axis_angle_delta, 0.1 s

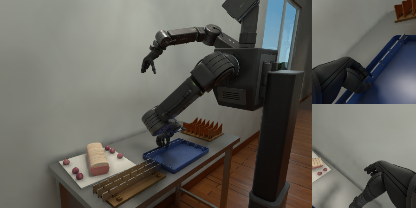R 565 69 484, 0 0 -100, 100 0 0, 81, tips 13 -10 103, 18 89 104, 3 90 105, -11 90 102, -24 88 86. L 470 17 41, 3 -9 -100, -97 24 -5, 16, tips 13 -25 105, 18 -54 105, 3 -53 105, -11 -54 102, -23 -55 92. Base. Camera -287 906 572, 67 -71 -23, -73 -69 2

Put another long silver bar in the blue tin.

right rotation: 0.25 -0.87 -0.43 0.1
left position: -1.2 3.5 2.5; rotation: 0.44 -0.55 0.71 0.3; gripper: 1.6; thumb: 0.0 0.0 0.0; index: 0.0 -0.1 0.0; middle: 0.0 -0.1 0.0; ring: 0.0 0.0 0.0; little: 0.0 0.0 0.0
base: 0.0 0.0 0.0
